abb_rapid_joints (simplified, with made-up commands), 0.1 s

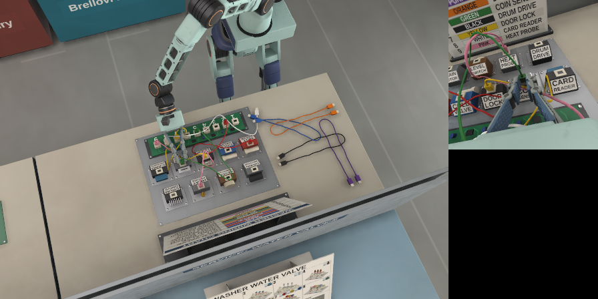R joints 59 52 -9 98 94 52 39, 462 -466 70, 80 -2 -60, -1 -100 1, 15. Torso joints 390. Base. Camera 1022 -540 1550, -33 15 -93, 34 94 3
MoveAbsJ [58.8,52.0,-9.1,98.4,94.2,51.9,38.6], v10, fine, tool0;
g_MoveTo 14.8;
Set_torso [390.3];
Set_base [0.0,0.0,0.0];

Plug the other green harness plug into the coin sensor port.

MoveAbsJ [58.3,53.3,-9.2,97.6,93.9,50.8,38.9], v100, fine, tool0;
g_MoveTo 0.0;
Set_torso [389.4];
Set_base [0.0,-0.1,0.0];
